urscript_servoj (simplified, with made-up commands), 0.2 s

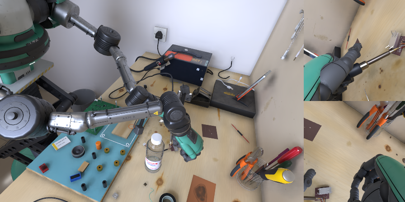R joints 71 17 -47 52 43 -73 35, 689 -148 64, -23 19 -96, 96 -14 -25, 0, tips 17 40 106, 20 51 108, 7 44 69, -10 41 61, -22 40 55. L joints 75 -2 -85 55 11 -80 57, 652 4 35, 17 50 -85, -98 6 -17, 0, tips 66 -95 79, 22 -46 76, 5 -43 70, -12 -40 63, -29 -44 58. Torso joints 217. Base. Camera 618 -517 558, -9 76 -64, 98 18 7
right: servoj([1.2424, 0.2995, -0.8267, 0.9005, 0.7588, -1.2796, 0.6055])
right: rq_move(255)
right: set_thumb([0.017, 0.040, 0.106])
right: set_index([0.020, 0.051, 0.108])
right: set_middle([0.007, 0.044, 0.069])
right: set_ring([-0.010, 0.041, 0.061])
right: set_little([-0.022, 0.040, 0.055])
left: servoj([1.3057, -0.0271, -1.4920, 0.9686, 0.1990, -1.3990, 0.9897])
left: rq_move(255)
left: set_thumb([0.066, -0.095, 0.079])
left: set_index([0.022, -0.046, 0.076])
left: set_middle([0.005, -0.043, 0.070])
left: set_ring([-0.012, -0.040, 0.063])
left: set_little([-0.029, -0.044, 0.058])
set_torso([0.217])
set_base([0.000, 0.000, 0.0000])

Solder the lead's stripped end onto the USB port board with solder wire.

right: set_thumb([0.018, 0.041, 0.105])
right: set_index([0.020, 0.049, 0.107])
right: set_ring([-0.011, 0.041, 0.061])
right: set_little([-0.021, 0.040, 0.055])
left: servoj([1.3110, -0.0314, -1.4873, 0.9780, 0.2013, -1.4158, 0.9853])
left: set_thumb([0.064, -0.095, 0.080])
left: set_index([0.023, -0.047, 0.071])
left: set_middle([0.006, -0.044, 0.066])
left: set_ring([-0.012, -0.042, 0.059])
left: set_little([-0.029, -0.044, 0.057])
set_base([0.000, 0.000, -0.0002])
